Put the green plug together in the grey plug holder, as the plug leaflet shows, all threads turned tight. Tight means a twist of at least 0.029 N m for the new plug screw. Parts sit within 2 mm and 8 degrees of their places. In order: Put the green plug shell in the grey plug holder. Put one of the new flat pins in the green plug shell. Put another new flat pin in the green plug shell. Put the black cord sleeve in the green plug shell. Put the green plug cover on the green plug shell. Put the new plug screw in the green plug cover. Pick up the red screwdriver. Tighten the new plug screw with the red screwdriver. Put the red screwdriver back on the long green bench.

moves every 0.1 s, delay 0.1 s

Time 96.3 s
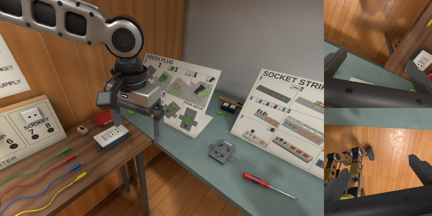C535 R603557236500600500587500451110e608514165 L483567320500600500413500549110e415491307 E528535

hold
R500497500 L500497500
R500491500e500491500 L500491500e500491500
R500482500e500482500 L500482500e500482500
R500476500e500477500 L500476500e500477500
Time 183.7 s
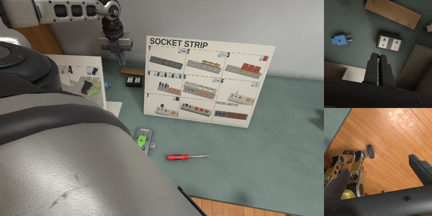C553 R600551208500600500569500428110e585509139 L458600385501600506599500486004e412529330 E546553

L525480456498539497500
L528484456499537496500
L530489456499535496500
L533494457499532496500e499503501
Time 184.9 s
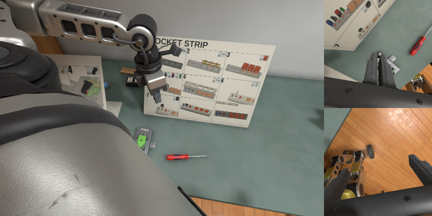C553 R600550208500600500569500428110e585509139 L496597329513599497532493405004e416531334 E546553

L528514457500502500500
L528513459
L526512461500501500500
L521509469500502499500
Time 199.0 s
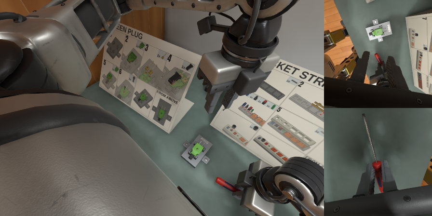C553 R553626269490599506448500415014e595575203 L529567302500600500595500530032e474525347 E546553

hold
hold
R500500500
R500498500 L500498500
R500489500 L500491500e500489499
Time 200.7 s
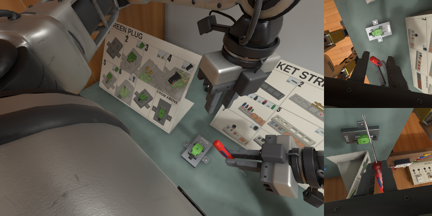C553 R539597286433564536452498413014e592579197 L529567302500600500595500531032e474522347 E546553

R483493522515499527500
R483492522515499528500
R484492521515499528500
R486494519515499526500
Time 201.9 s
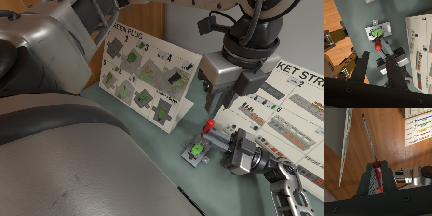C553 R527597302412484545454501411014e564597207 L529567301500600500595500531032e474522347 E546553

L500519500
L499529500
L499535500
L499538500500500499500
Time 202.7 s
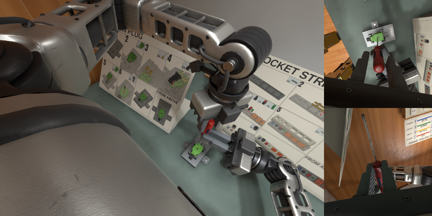C553 R527597302412484545454501411014e564597207 L528589302501600500595499531032e473534347 E546553

hold
hold
L500499500500500499467
hold
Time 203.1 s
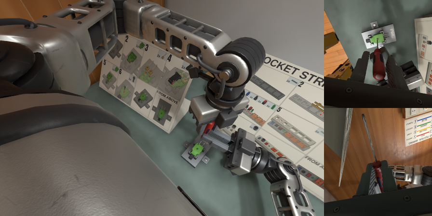C553 R527597302412484545454501411014e564597207 L528592302501600500595499531032e472536347 E546553

hold
L500500500500500500500
R501500500499500501512
hold
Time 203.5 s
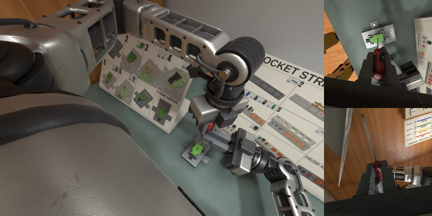C553 R527597302412484545455501411014e564597207 L528592302501600500595499531017e472536347 E546553

hold
hold
hold
hold
R500508499 L501509499499507500500
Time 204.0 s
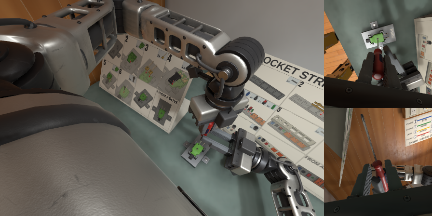C553 R528597302412484545454500411026e564597207 L528592302501600500595499531017e472536347 E546553

R501515499 L501518499499513501500
R501517499 L501518499499511501500
R501514499 L500513499500505500500
R501509499
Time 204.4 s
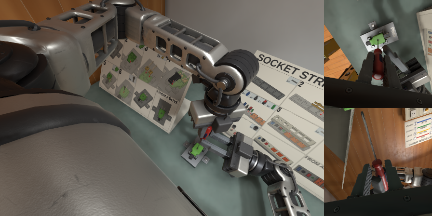C553 R528602302412484545454500411026e563597207 L529598301500600499598500518017e472538347 E546553

L500502500
hold
hold
L499501500
L498501500
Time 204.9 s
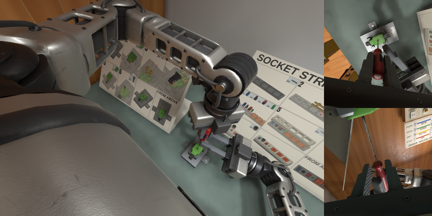C553 R528604302412484545454500411026e563597208 L529599301500600499598500517017e473539347 E546553

L500501501
L503501502
L501501501
L498501499
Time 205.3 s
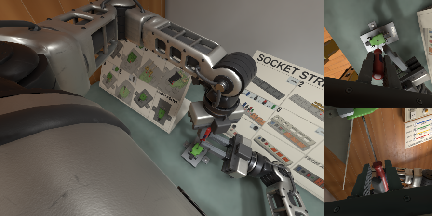C553 R528604302412484545454500411026e563597208 L529599301500600499598500517017e473539347 E546553

L499501500
L502501501e502498500
L501501500e502497500
L498501499
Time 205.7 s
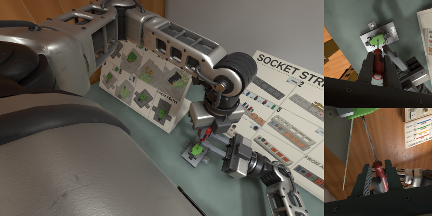C553 R528604302412484545454500411026e563597208 L529599301500600499598500517017e473539347 E546553

L499501499
L502501501
L501500500
L498500498
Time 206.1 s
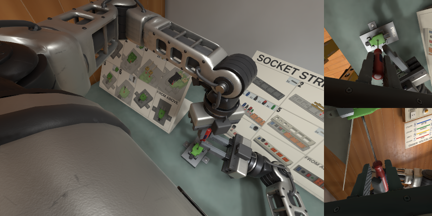C553 R528604302412484545454500411026e563597208 L529599301500600499598500517017e473539347 E546553

L500500500
L503500502
L501500500
L498500498
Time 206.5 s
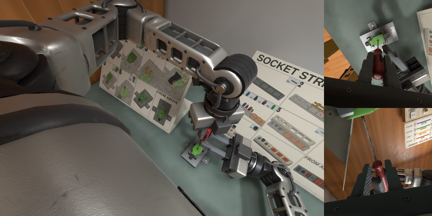C553 R528604302412484545454500411026e563597208 L529599301500600499598500518017e473539347 E546553

L500500499
L503500501
L501500500
L498500498
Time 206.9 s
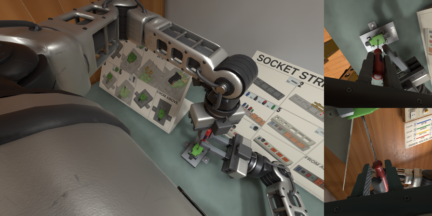C553 R528604302412484545454500411026e563597208 L529599301500600499598500518017e473539347 E546553

L498501499
L500501501
hold
L501501501
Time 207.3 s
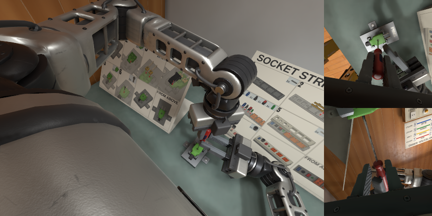C553 R528604302412484545454500411026e563597208 L529599301501600499598500517017e473539347 E546553

hold
hold
L500501500500523500500
R500501500 L500501500500546500500
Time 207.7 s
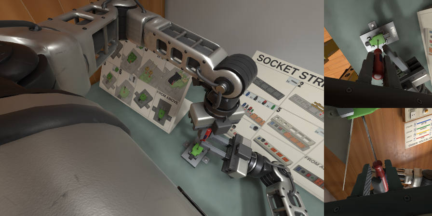C553 R528604302412484545454500411026e563597208 L529599301500600499599500514017e473539347 E546553

L499501500500556500500e501493501
L499501500500556500500
L499501501500556500500
L500501501500556500500
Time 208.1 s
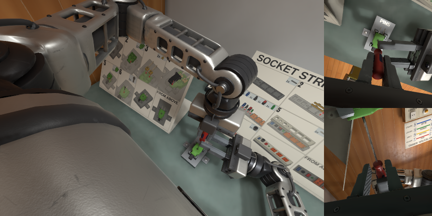C553 R528604302412484545454500411026e563597208 L529599301499600499579500438017e473537347 E546553

L500501501500556500500e501493501
L500501501500556500500
L500501501500556500500
L500501501500555500500
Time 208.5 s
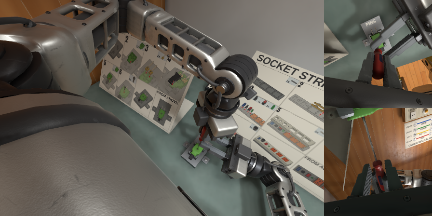C553 R528604302412484545454500411026e563597208 L528600301499600500508500400017e474534347 E546553

L501501501499555500500
L501501501499556500500e502493500
L501501501500556500500
L501501500500556499500
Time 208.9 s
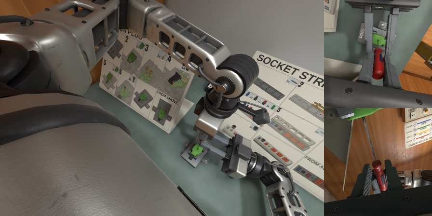C553 R528604302412484545455500411026e563597208 L529599302499600500432499426017e475532347 E546553

L501501500500556499500
L501501501499556500500
L501501501499556500500e502494499
L501501500500555500500
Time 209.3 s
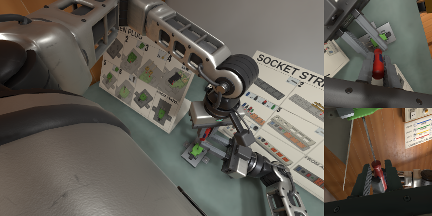C553 R528604302412484545454500411026e563597208 L529599302499600501400499500017e475530347 E546553

L501501500500555500500
L501501500500556500500
L501501500500556500500
L500501500500556500500e502494499
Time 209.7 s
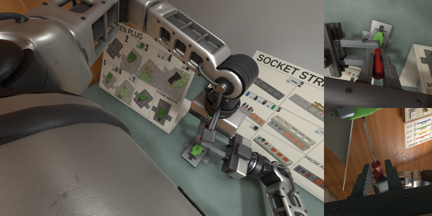C553 R528604302412484545454500411026e563597208 L529599302500600501432500573017e476528347 E546553

L500501500500556500500
L500501499500556500500
L500501499500556500500
L500501499500552500500
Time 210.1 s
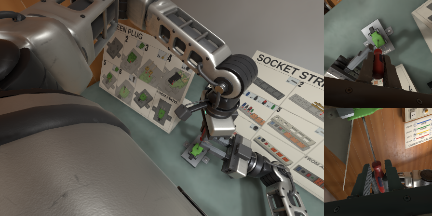C553 R528604302412484545454500411026e563597208 L529599301501600500507500600017e476526347 E546553

L500501500500533500500
R500500500500500500474
L500501500500502500500
hold
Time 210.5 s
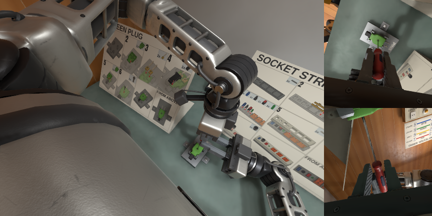C553 R528604302412484545454500411015e563597208 L529599301501600500545500589017e476526347 E546553

hold
L501501501500500500510
hold
L500501500
hold
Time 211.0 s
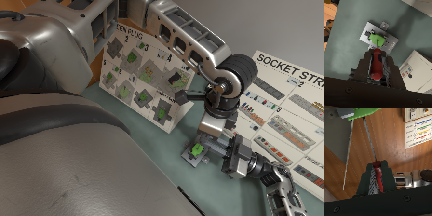C553 R528604302412484545454500411014e563597208 L529600301501600500546500589027e476526347 E546553

L500500500500496500500e502497499
L500500500500476500500e502498499
L500499500500455500500
L500499501500445500500
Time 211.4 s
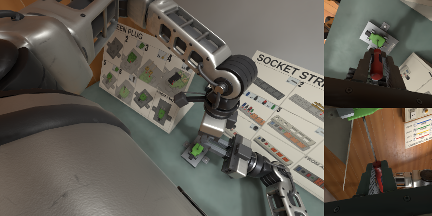C553 R528604302412484545455500411014e563597208 L529600301501600500532500595027e476525347 E546553

L500500501500443500500
L500500501501443500500
L500500501501443500500e499502501
L499500500500442500500
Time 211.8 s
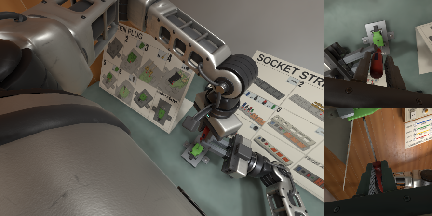C553 R528604302412484545455500411014e563597208 L529599302500600501453499588027e476528347 E546553

L499500500500442499500
L499500500500443500500
L500500500500443500500e500503500
L499500500500443500500
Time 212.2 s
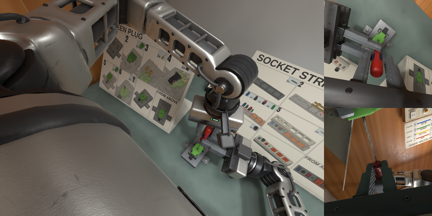C553 R528604302412484545454500411014e563597208 L529599302500600501403500523027e475530347 E546553

L499500500501443500500
L499500500500443500500
L500500499500446500500
L500500500500466500500
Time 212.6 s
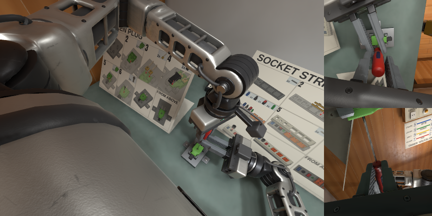C553 R528604302412484545454500411014e563597208 L529599302499600500418499442027e475531347 E546553

L500500500500487500500
Le501495500
hold
hold
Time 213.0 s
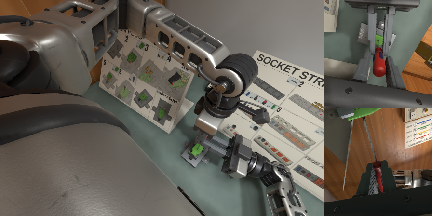C553 R528604302412484545454500411014e563597208 L529599302499600500440499420027e475532347 E546553

L500500500501477500500
L500500499501454500500
L500500499500444500500
L500500499500443499500
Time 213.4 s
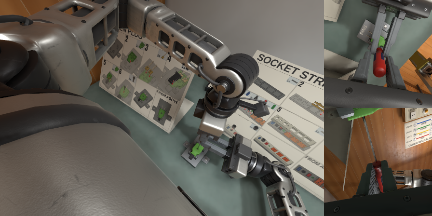C553 R528604302412484545454500411014e563597208 L529599301499600500469500405027e475532347 E546553

L500500500501442500500
L500500499500443500500e498504500
L501500499500443500500
L501500500500443500500
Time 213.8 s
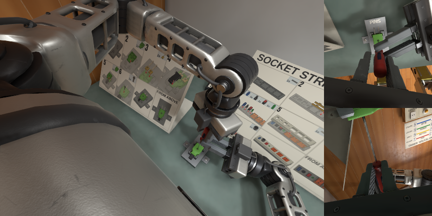C553 R528604302412484545454500411014e563597208 L528599301499600499550500414027e474535347 E546553

L501500500501443500500
L500500500501442500500e499504500
L500500499500442500500
L501500500500447500500
